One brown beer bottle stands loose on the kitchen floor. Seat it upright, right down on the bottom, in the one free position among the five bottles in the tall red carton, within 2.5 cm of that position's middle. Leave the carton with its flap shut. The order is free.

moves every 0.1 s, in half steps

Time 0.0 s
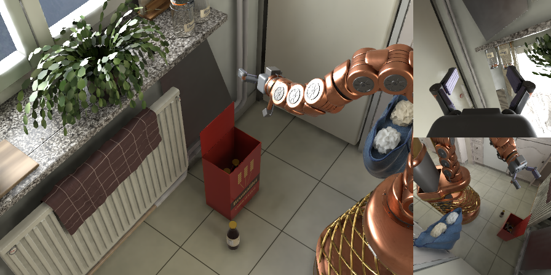C551 R522773541462533586408474470096e581708467

hold
Re497500490
Re489502475
Re484504465
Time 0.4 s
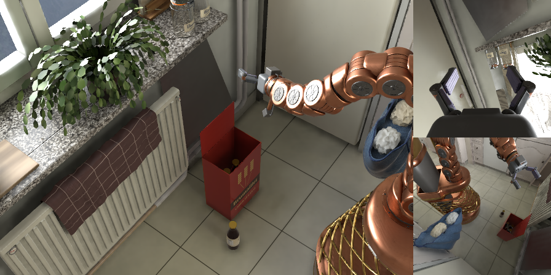C551 R522773541462533586408474470096e580708465

Re484506461
Re484508461
Re484510463
Re484514463
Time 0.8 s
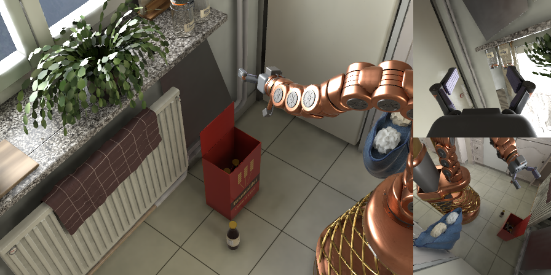C551 R522773541462533586408474470096e576710457

Re486516463
Re486518465
Re486520465
Re486522465
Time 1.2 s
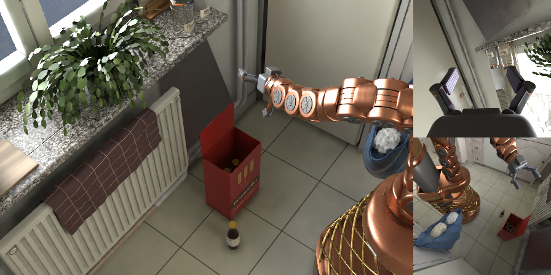C551 R522773541462533587408474470096e573714449

Re489524467
Re489526469
Re489528471
Re491528473
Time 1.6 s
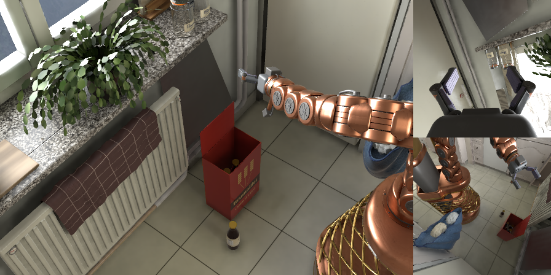C551 R522773541462533587408474470096e570719442

Re491530475
Re494530477
Re494528481
Re494526484
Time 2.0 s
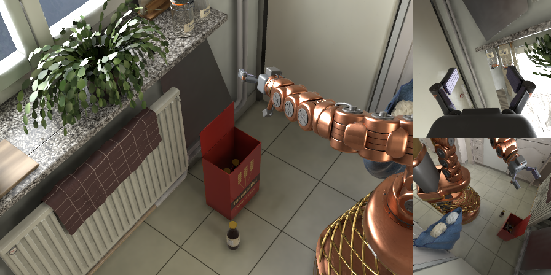C551 R522773541462533586408474470096e569726437

Re497520488
hold
Re499510494
hold
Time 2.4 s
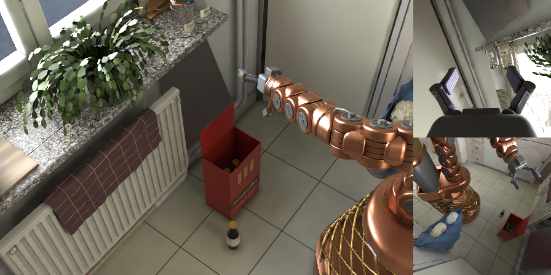C551 R522773541462533586408474470096e568729435

Re499510494
hold
hold
hold
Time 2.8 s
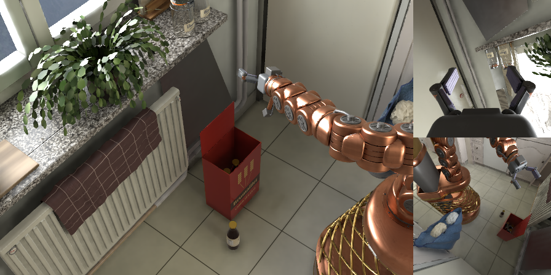C551 R522773541462533586408474470096e568730435

hold
hold
hold
Re500506496
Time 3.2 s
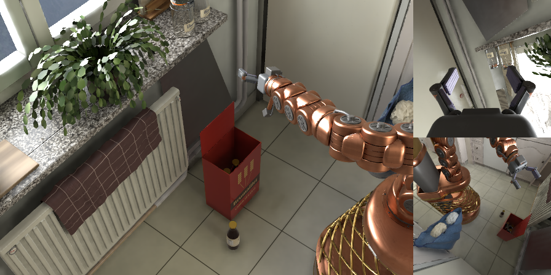C551 R522773541462533586408474470096e568730435

hold
hold
hold
hold
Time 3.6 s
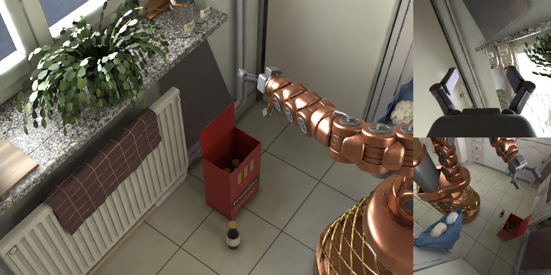C551 R522773541462533586408474470096e568731434

hold
hold
hold
hold
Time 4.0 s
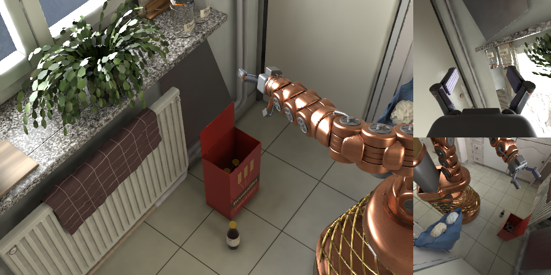C551 R522773541462533586408474470096e568731434

hold
hold
hold
hold
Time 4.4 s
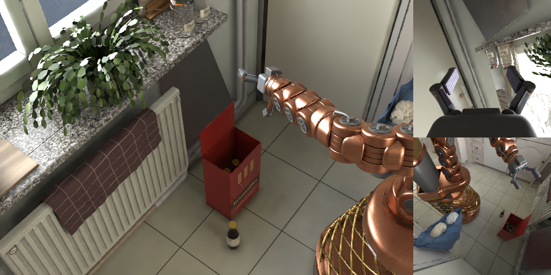C551 R522773541462533586408474470096e568731434

hold
hold
hold
hold
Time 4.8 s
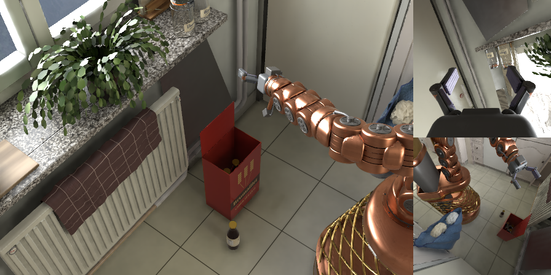C551 R522773541462533586408474470096e568731434

Re500506496
hold
hold
hold
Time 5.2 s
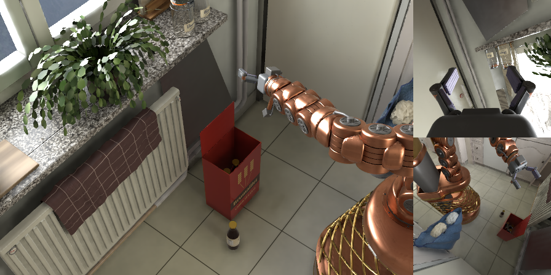C551 R522773541462533586408474470096e568731434

hold
hold
hold
Re498504498
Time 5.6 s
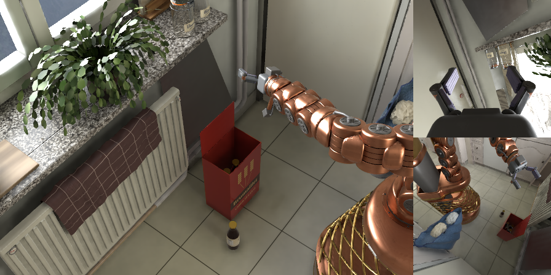C551 R522773541462533586408474470096e568731434

hold
hold
hold
hold
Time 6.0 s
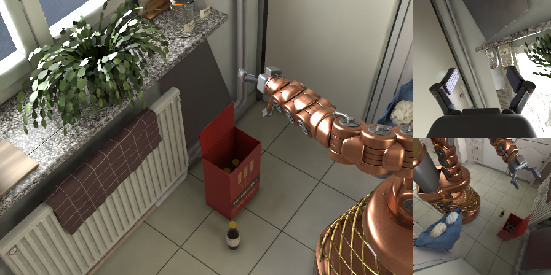C551 R522773541462533586408474470096e568732434

hold
hold
hold
hold
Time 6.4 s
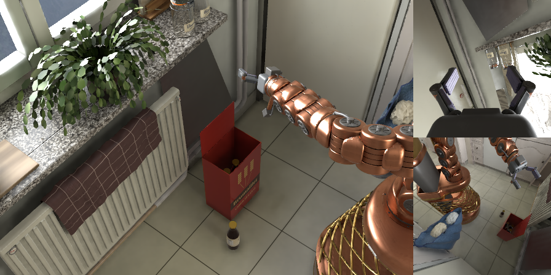C551 R522773541462533586408474470096e568732434

hold
R497518488492504503477e495516490
R494538477484510506500e491504493
R491556469479516508500e487494495
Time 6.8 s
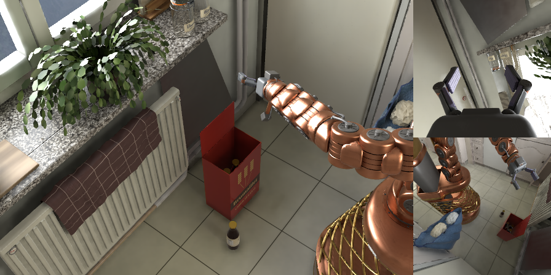C551 R521777538464537586408471474086e567734433

R488574461473522511500e482486500
R485594451465528516500e474492501
R484602447462532518500
R483602450461532516500
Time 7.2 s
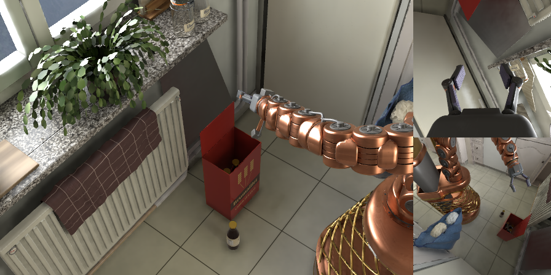C551 R518795529474552581409459497073e564733432

R486590459467526511500
R488584463467522511500
R488588463467520511500
R488588465469520511500
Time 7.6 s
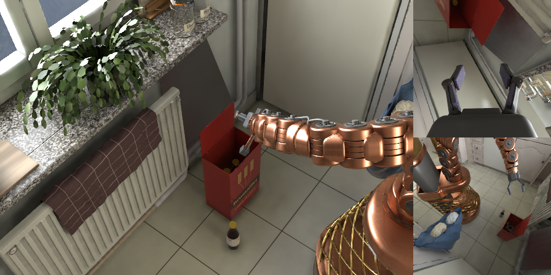C551 R516813521481567572414454521073e557736435

R487588467469520511500
R485590467469520511500
R485590469469520511500
R487590471467520511500
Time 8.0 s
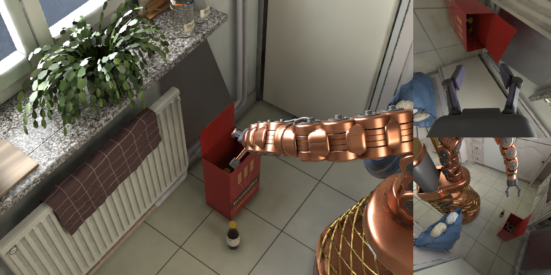C551 R512832514485580558423454544073e550740442

R489594473467520511500
R487592473469520511500
R487596475469520511500
R485596475469520513500
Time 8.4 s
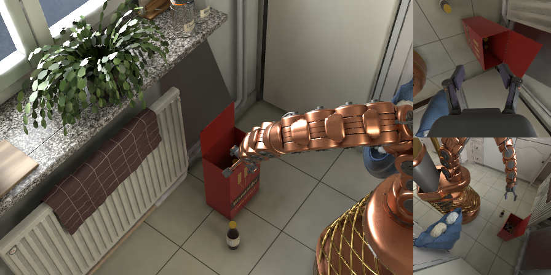C551 R510853509486590542435460565073e543747453

R486596477469520513500
R484598480469520513500
R486600479469520513500
R488602479469520511500
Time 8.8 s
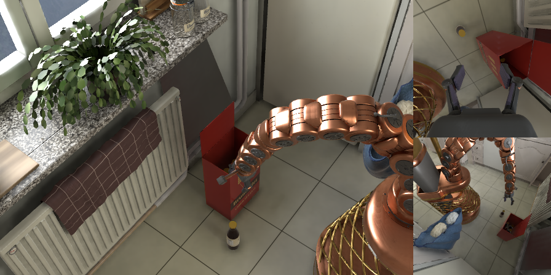C551 R507874504484596523449471581073e536758469

R486600483469518513500
R489588487473516513500
R493576489479514510500
R489566491481514508500
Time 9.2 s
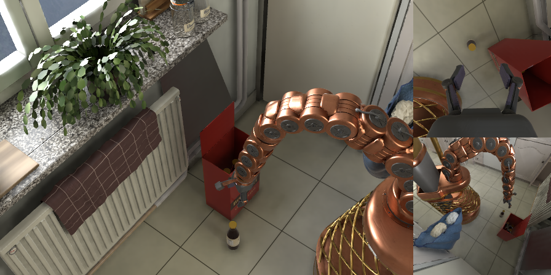C551 R504892501479597508462484591073e533771487

R491562493483512508500
R491556495485510508500
R495554492485510508500
R495554492485510508500e519560526
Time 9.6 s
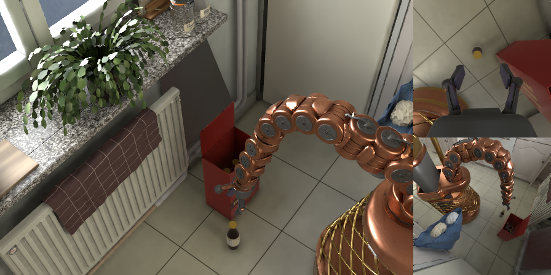C551 R502904499475597498470494595073e535784497

R493556493485510508500e515566512
R494556497486510505500
R498532500494506505500
R498508500
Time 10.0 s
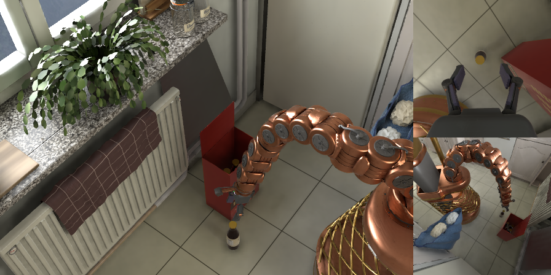C551 R501913499471595493475500597073e537795498

hold
R500500500500500500500
R500500500
hold
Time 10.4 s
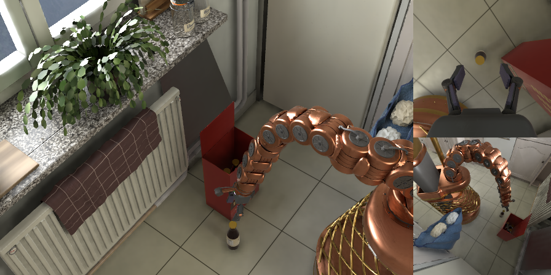C551 R501913499471595493475500597073e538796498

R500502498
R500512500e500512500
R500528500e500528500
R502542500e500542500
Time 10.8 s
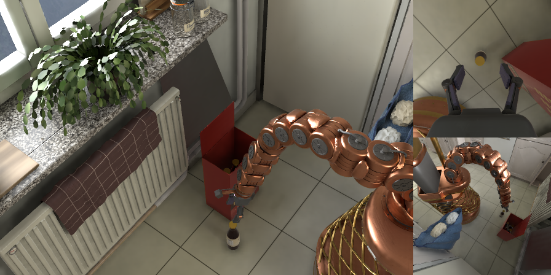C551 R501917499471595493475500597073e538799498

R500552500e500552496
R500552500e500552496
R500542500e500544498
R500538500e502538500
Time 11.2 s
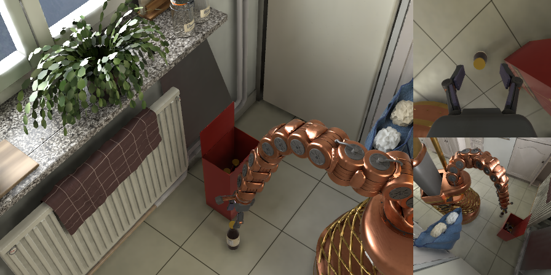C551 R501928499471595493475500597073e538809497

R500538500e500538500
R500538500e500538500
R498536500e500538500
R500534500e500534504
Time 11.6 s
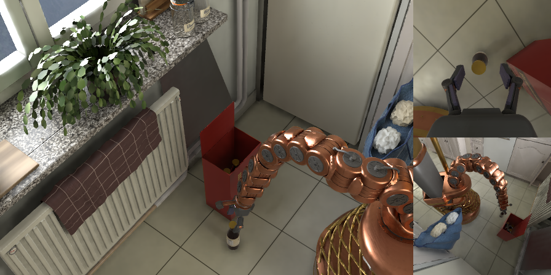C551 R501936499471595493475500597073e538818497

R500524500e501524508
Re501510506
hold
hold
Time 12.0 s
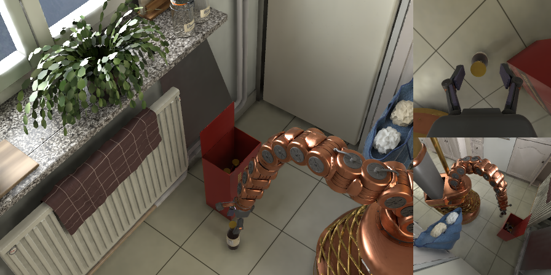C551 R501938499471595493475500597073e538820498

hold
hold
R499500492500500500460
R496500484500500500460
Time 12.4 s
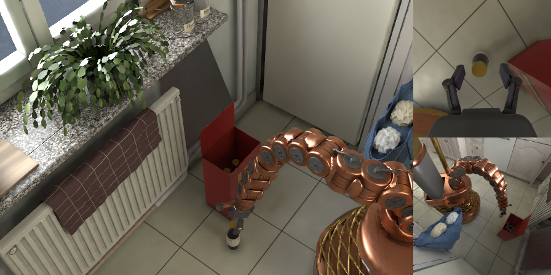C551 R501938498471595493476500597069e538820498

R497500488500500500460
R500502496500500500460
R500500500500500500460
R500500500500500500460
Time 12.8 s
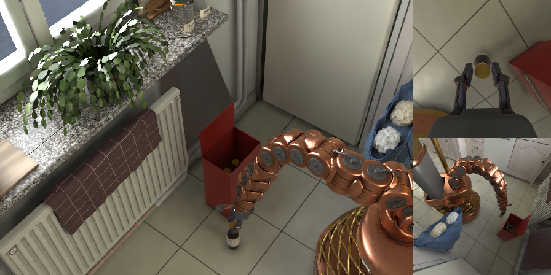C551 R501938497471595493476500597036e537820496

R500500500500500500460
R500498500
R500488500
R500472500
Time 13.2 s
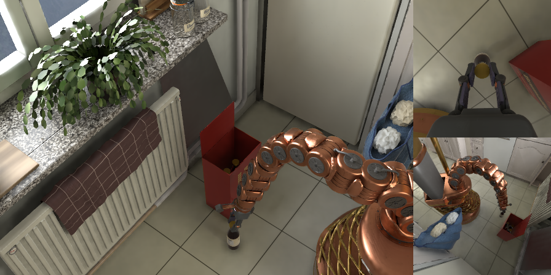C551 R501937497471596493476500597029e537820497

R498446500500498500500
R498420502498496500500
R498400502498494500500
R498390502500494502500
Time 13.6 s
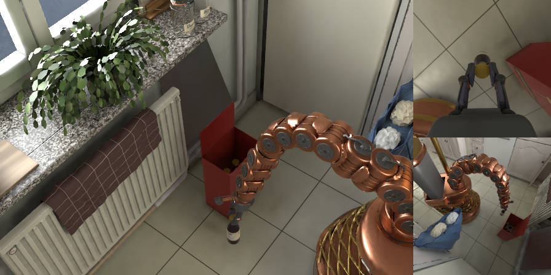C551 R501920496472596492472500596029e537805499

R496384502500494502500
R500386500500494500500
R498384504500494500500
R498384504502494502500
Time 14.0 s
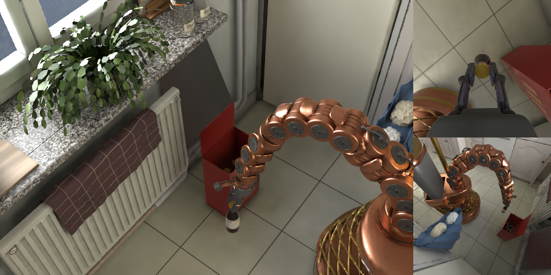C551 R501897496473596490468501595029e540783495

R500386502500494502500
R496384504500494502500
R499384506500492500500
R499384512502490502500
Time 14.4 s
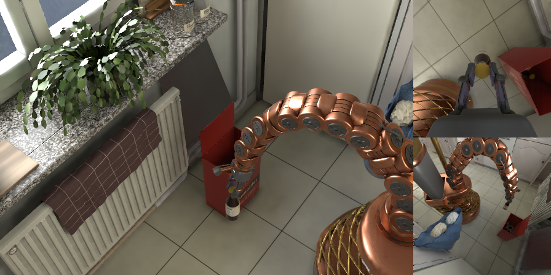C551 R502873497474596488463501593029e546765489

R498388524502484504500
R500392538500478504500
R504404556500472502500
R505418572502468502500
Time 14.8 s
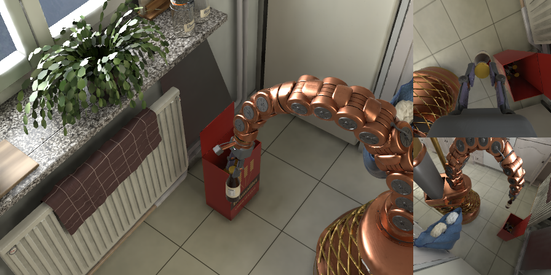C551 R502853506476596483447502585029e553752492

R505434584502464504500
R507454590500462504500
R508472594500464504500
R508482596502464504500
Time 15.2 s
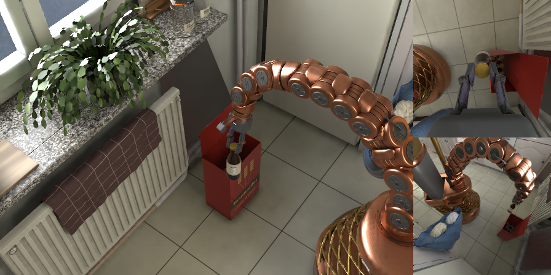C551 R504844525481596478426501568029e556751508

R508490596502462504500
R510498594500462504500
R507500588500466504500
R508502580500468502500
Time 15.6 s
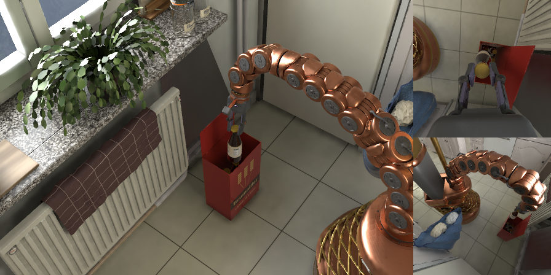C551 R506844544488596473411501545029e556760525

R507500564500474502500
R505500548500482504500
R503500528500490502500
hold
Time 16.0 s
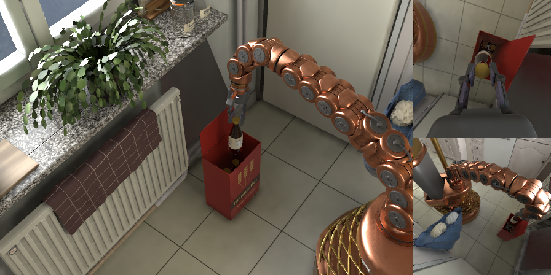C551 R507845553490595472406501534029e556769534

R498496502500498502500
hold
R500496502500500500500
hold
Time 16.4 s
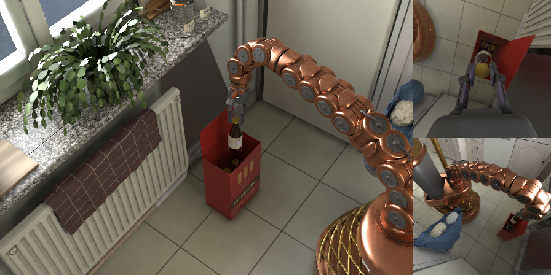C551 R507845554490595472406500534029e556769534

R500496500
R500508498
R500528498
R502556498500498500500
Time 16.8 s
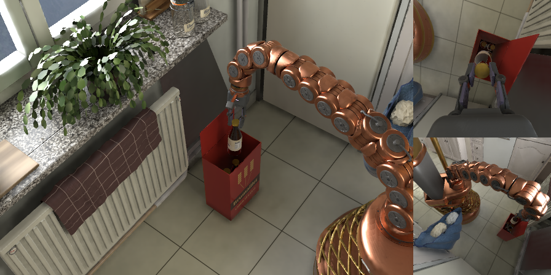C551 R507850554489596472406499534029e556771534

R504582496
R502598496500498498500
R504604496498498498500
R502604498
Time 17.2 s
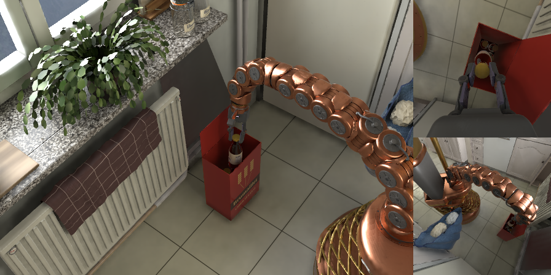C551 R507872553490595472405500532029e553782536

R502602498500498500500
R500604500
R502604500
R500596500
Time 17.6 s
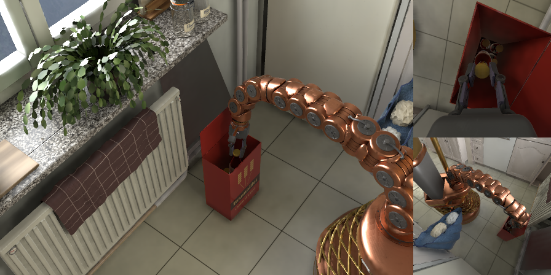C551 R507896553490596472405499532029e550798538

R500590500
R500576500
R500568502
R500564500
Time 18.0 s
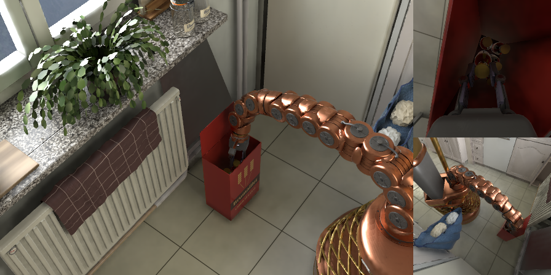C551 R507913552490596472405500531029e549814539

R500560500
R500562500
R500560502
R500558500
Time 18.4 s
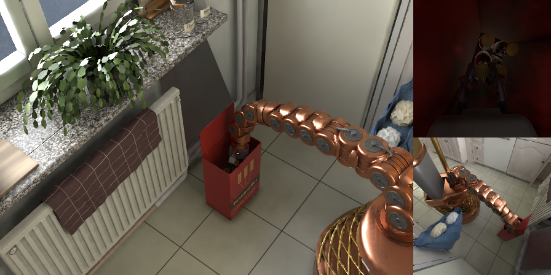C551 R507927552490596472405500532029e548828540

R502554498
R500538502500500500500
R502526500
R500516500
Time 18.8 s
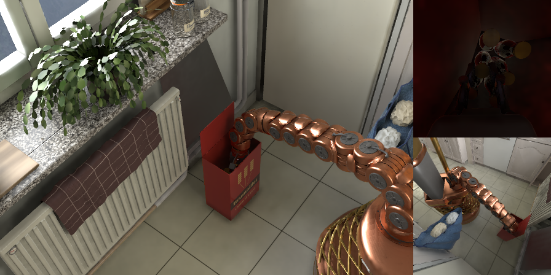C551 R507936552491596472405500532029e548839539

R498510500
R500508500
hold
hold
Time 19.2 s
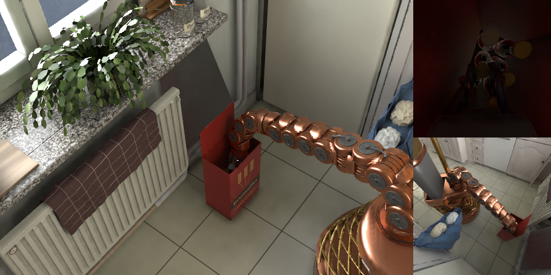C551 R507937553491596472405500532029e548841539

R502508496500500500510
hold
hold
hold
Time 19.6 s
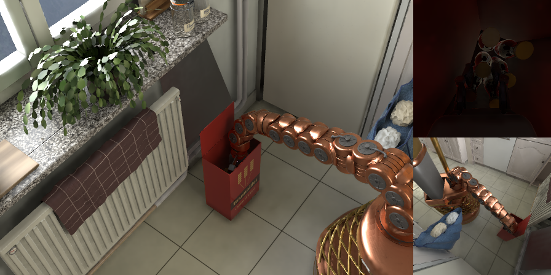C551 R507938552491596472405500532039e548842538

hold
hold
R500486500
R500470500
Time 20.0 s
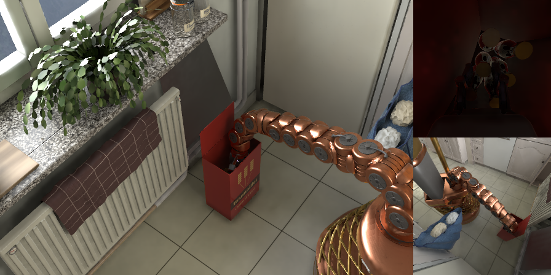C551 R507936552491596472405500532039e548841539

R500456500
R498444502e503440508
R498422502
R500402502
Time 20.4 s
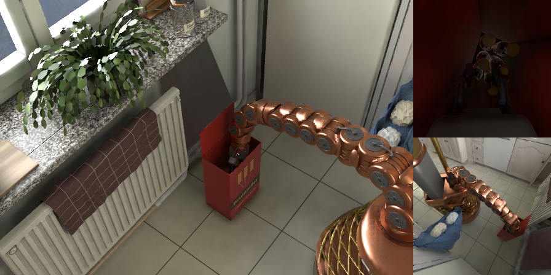C551 R507922552491596472405500532039e548827540

R498388502
R500388500
R498386502500502500500
R496388504502508502500
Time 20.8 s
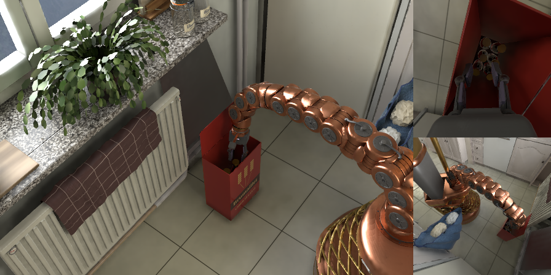C551 R507899552490596473406499533039e549805538

R493398509507518505500
R489406513509528509500
R489412513511532511500
R491418513513534511500
